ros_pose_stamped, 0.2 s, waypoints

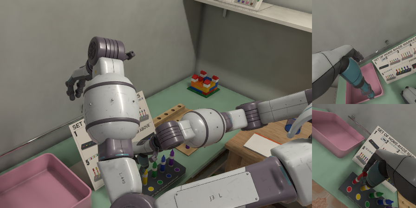R 628 208 151, 1 1 -100, 99 12 2, 4, tips 21 42 153, 23 78 155, 9 55 79. L 752 316 465, 0 0 -100, -100 0 0, 119, tips 22 14 152, 30 -130 154, 6 -130 154. Base. Camera 22 889 1050, 52 -67 -54, -77 -64 6
right_pose: {position: {x: 0.6278, y: 0.2079, z: 0.1513}, orientation: {x: 0.662, y: 0.749, z: 0.007, w: 0.003}}
right_gripper: {position: 0.0044}
right_thumb: {thumb_x: 0.0215, thumb_y: 0.0420, thumb_z: 0.1531}
right_index: {index_x: 0.0233, index_y: 0.0784, index_z: 0.1550}
right_middle: {middle_x: 0.0085, middle_y: 0.0551, middle_z: 0.0788}
left_pose: {position: {x: 0.7519, y: 0.3160, z: 0.4648}, orientation: {x: 0.707, y: -0.707, z: -0.001, w: 0.001}}
left_gripper: {position: 0.1190}
left_thumb: {thumb_x: 0.0215, thumb_y: 0.0136, thumb_z: 0.1519}
left_index: {index_x: 0.0299, index_y: -0.1296, index_z: 0.1536}
left_middle: {middle_x: 0.0058, middle_y: -0.1301, middle_z: 0.1545}
base: {forward: 0.0000, left: 0.0000, turn_left: 0.000}

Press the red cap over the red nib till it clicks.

right_pose: {position: {x: 0.6278, y: 0.2079, z: 0.1423}, orientation: {x: 0.663, y: 0.749, z: 0.008, w: 0.003}}
right_gripper: {position: 0.0000}
right_thumb: {thumb_x: 0.0225, thumb_y: 0.0497, thumb_z: 0.1506}
right_index: {index_x: 0.0243, index_y: 0.0684, index_z: 0.1520}
right_middle: {middle_x: 0.0085, middle_y: 0.0561, middle_z: 0.0788}
left_pose: {position: {x: 0.7518, y: 0.3159, z: 0.4648}, orientation: {x: 0.707, y: -0.707, z: -0.001, w: 0.001}}
base: {forward: 0.0001, left: -0.0001, turn_left: 0.000}
